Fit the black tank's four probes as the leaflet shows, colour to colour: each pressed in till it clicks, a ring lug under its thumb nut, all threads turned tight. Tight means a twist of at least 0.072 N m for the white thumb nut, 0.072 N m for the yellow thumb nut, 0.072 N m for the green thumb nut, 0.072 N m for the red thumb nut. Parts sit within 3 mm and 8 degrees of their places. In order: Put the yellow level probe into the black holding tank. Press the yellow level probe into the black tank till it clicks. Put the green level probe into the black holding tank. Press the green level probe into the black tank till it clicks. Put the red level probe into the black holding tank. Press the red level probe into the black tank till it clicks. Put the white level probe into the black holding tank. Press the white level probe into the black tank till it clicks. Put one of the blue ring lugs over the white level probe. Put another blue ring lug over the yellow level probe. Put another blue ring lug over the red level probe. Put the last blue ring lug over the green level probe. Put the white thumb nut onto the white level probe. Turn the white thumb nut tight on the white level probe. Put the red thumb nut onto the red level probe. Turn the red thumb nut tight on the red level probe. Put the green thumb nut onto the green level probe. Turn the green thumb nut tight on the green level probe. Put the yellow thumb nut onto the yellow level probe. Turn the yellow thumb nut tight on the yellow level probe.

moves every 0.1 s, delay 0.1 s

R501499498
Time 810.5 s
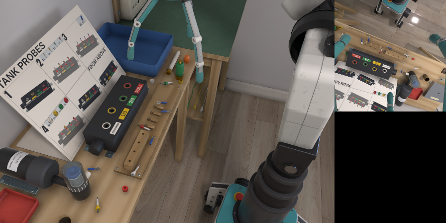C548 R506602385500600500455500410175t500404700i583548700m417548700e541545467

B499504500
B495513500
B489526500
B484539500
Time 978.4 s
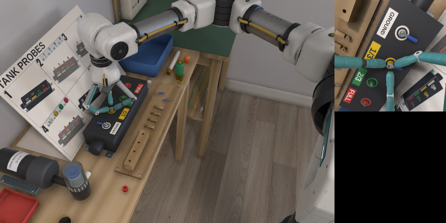C548 R459675406500600500405500532018t500484667i514508667m487508667e544602443

hold
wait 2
R499499499
R498499500
R497499500
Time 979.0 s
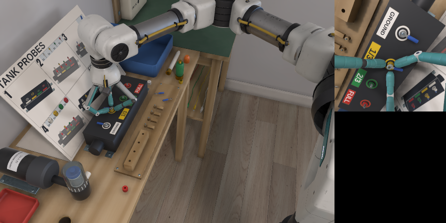C548 R459675406500600500405500532018t500484667i514508667m487508667e543603443

hold
hold
R499499499
hold
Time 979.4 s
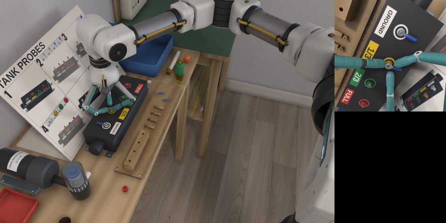C548 R458675406500600500405500532018t500484667i514508667m487508667e543603443

R499499499
hold
R500499499
hold
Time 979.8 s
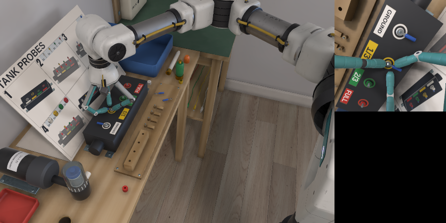C548 R458675407500600500405500532018t500484667i514508667m487508667e543603442

hold
R502491499
R504485500500501501500
R510483505500508501500
R518488512500517500500
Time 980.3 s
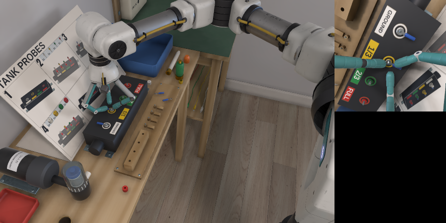C548 R459672407500600500406500533018t500484667i514508667m487508667e544601443

R528494521500527500500e528497519
R535497527500536500500e536498523
R537498528500545500500e539499523
R535499526500552500500e537500520
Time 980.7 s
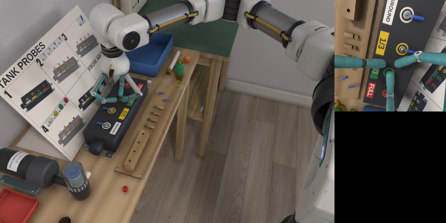C548 R469671415499600500424499565018t500484667i514508667m487508667e554600450

R531499523499557500500e532501516
R529499522500560499500e531501514
R528499521500561499500e530502513
R528500521500561500500e531502512
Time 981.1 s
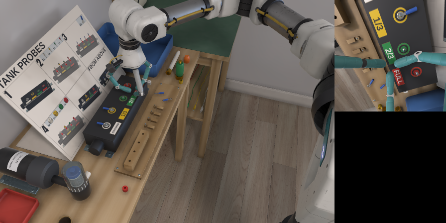C548 R479671423500600500479500598018t500484667i514508667m487508667e565600455

R529501522500559500500e534502512
R532502524500557500500e538502512
R535505526500551500500e539503511
R536507528500544500500e541503510
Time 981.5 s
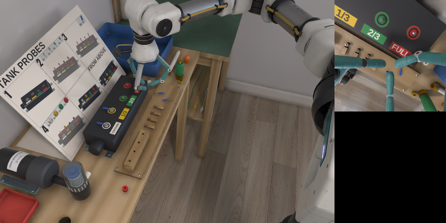C548 R489672431499600500542500591018t500484667i514508667m487508667e577601459

R532507525500534500500
R526505519500526500500
R516503511500516500500
hold
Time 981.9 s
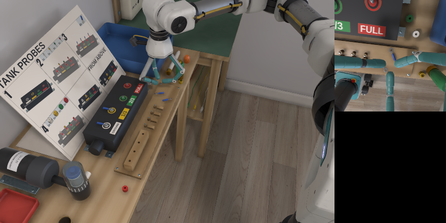C548 R498674438499600500570501572018t500484667i514508667m487508667e587602461

hold
R501499499
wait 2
R501513498500499499500
R501526498
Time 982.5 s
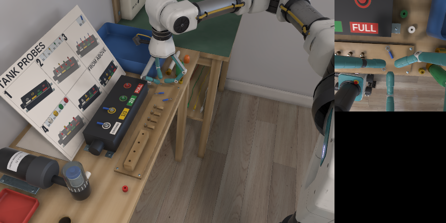C548 R498675439499600500571500570018t500484667i514508667m487508667e588602461

R501535498
R500534499500499500500
R501528499
R501522499
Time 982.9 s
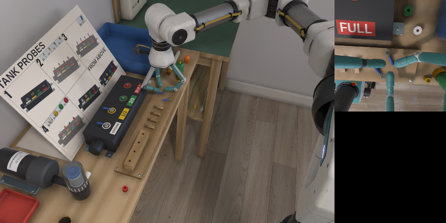C548 R499687438500600500570500571018t500484667i514508667m487508667e587607461

R500513499
hold
hold
hold
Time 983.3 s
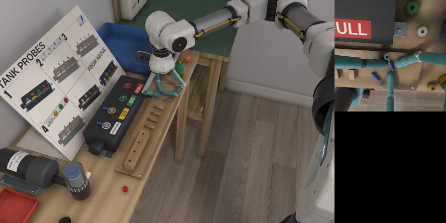C548 R498690438500600500570500571018t500485667i514508667m487508667e587608461

Rt500504500i496498500m504498500
hold
Rt500504500i496498500m504498500
Rt500504501i496498500m504498500
Rt500504501i496498500m504498500
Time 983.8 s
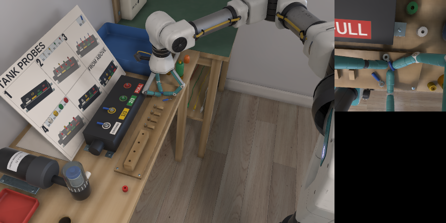C548 R498690438500600500570500571009t500489667i510506667m491506667e587608461

Rt500504501i500500499m500500501
Rt500505500i500500499m499501500
Rt500505500
Rt500500499i498499499m502499499
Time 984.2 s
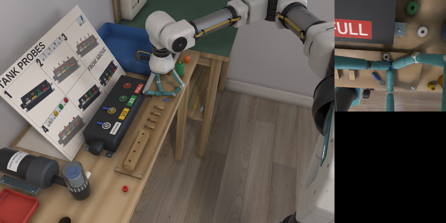C548 R498690438500600500570500571005t500494667i510506667m491505668e587608461

Rt500501498i495497498m506497497
R501498499t500502498i494496497m506496497
R501495499
R500491499
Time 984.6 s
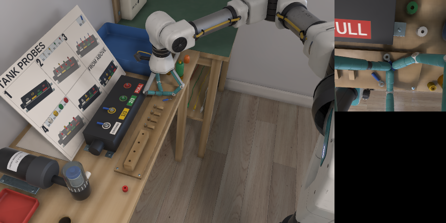C548 R499690438500600500570500571003t500495666i509506667m493503667e587608461

R500487499
R500483499
R501480498
R501482498t500501499i496497498m503500499e501491501
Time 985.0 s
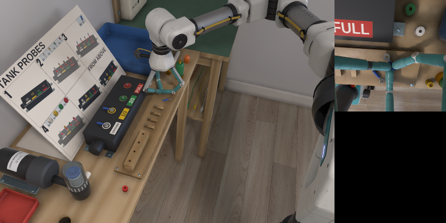C548 R498686439500600500570500571002t500495666i509506667m493503667e588606461

R500488498
hold
R500497499
hold
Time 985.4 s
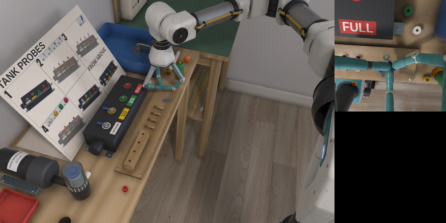C548 R498683438500600500570500571003t500494666i509506667m493503667e587605461

hold
R496485499500496500500
R490473498500491500500
R482466498499478501500
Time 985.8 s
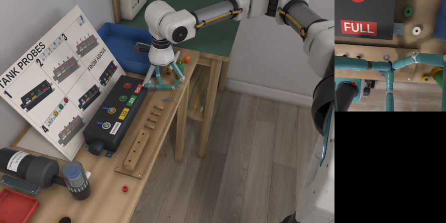C548 R497679439500600500568500574003t500494666i509506667m493503667e587603461

R478470497498465501500
R478478498497452502500
R479486498497443503500e485496497
R481493498497438504500e486498497
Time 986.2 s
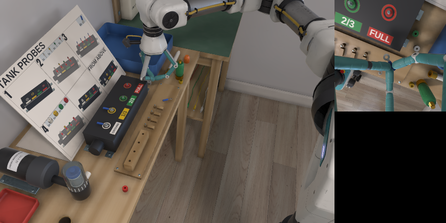C548 R490672438499600496528504596003t500494666i509506667m493503667e581601460

R480496499497436505500t500502499i495497498m504499498e487499497
R479498499498435505500
R479498499498435506500
R479498498498435507500
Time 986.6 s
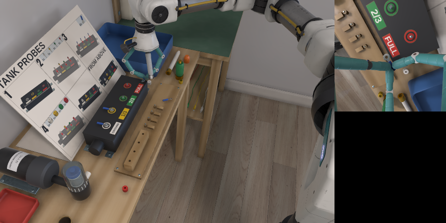C548 R483671438498600492457506590003t500494666i509505667m493502667e576601459

R479498498498436508500i495497497
R479499498498436508500e483503494
R477499498499437509500e480502493
R473498498499439509500e476501491
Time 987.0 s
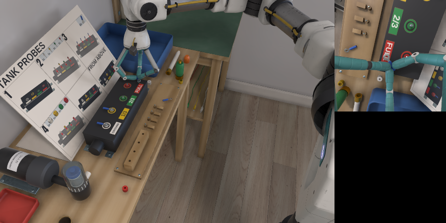C548 R476671437497599487408502539003t500494666i509505667m493502667e570602457

R470499498499443510500e474503490
R471499498500451509500
R477501498500461508500
R485505498500474505500
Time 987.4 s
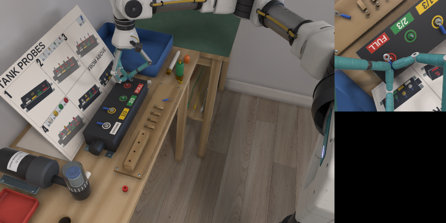C548 R467671437495599484402492482003t500494666i509505667m493502667e562603454

R492510498
R496509499
hold
hold
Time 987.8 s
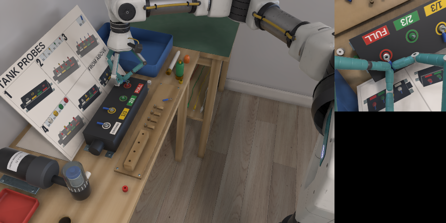C548 R464674437495598483405490471003t500494666i509505667m493502667e560605453

hold
R500500498
R500502499501500500500
R499502499
R499501499
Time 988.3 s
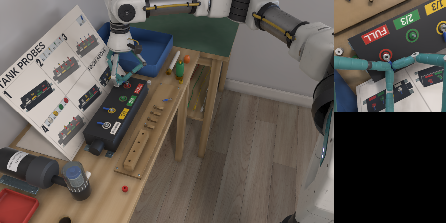C548 R464675437495598483405490471003t500494666i509505667m493502667e560605453

R499500499
R500500498
R501500498
hold
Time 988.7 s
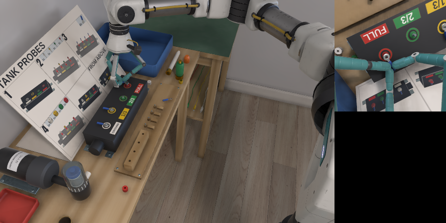C548 R464675437495599484405491470003t500494666i509505667m493502667e560605453

R501500500
hold
hold
R499499499
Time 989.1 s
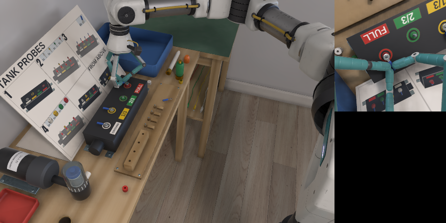C548 R464676437495599484405491471003t500494666i509505667m493502667e560606453

R500500498
Ri496497498m503500498
R501502499500504500500t500501500m502500499
R502503500499508499500
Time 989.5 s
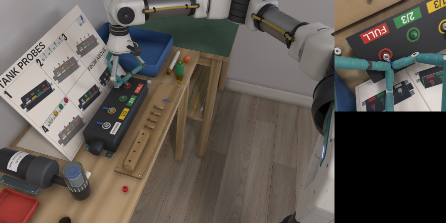C548 R464676437495599484405490471003t500494666i509505667m493502667e560606453

hold
R501501500500505499500i496498498
hold
hold
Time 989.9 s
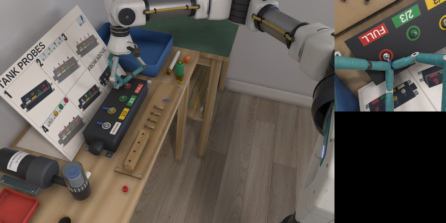C548 R464677437495598483403491478003t500494667i509505667m493502667e560606453

hold
Rt500501499
Rt500499500i498499499m500502499
Rt500494500i502501499m496504500
